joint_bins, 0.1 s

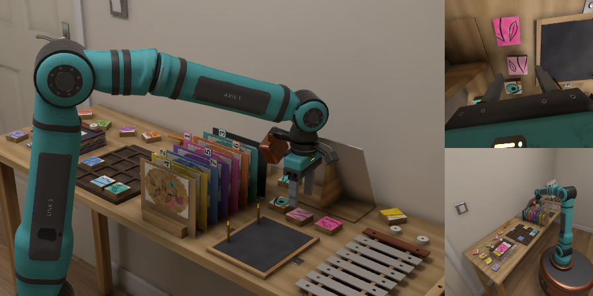R joints 46 5 103 1 72 -132, 505 -455 72, 0 1 -100, -100 7 0, 65. Camera -798 -1003 817, 79 47 -40, 51 -86 0

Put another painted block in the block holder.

128 128 129 127 127 129 150
